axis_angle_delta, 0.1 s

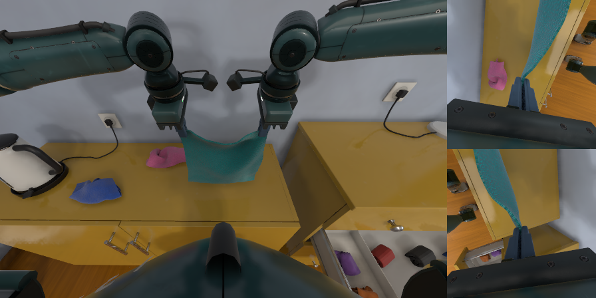R 437 -105 561, 26 0 -96, 96 -1 26, 3. L 436 108 560, 26 0 -97, -97 -1 -26, 3. Base. Head 0 43. Camera 112 0 798, 73 0 -68, 0 -100 0

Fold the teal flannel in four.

right position: 0.0 -0.5 0.0; rotation: -0.51 0.16 0.84 0.2; gripper: 0.0
left position: 0.0 0.5 0.0; rotation: -0.71 0.01 0.71 0.7; gripper: 0.0
base: 0.0 0.0 0.0
head: 0.1 0.0
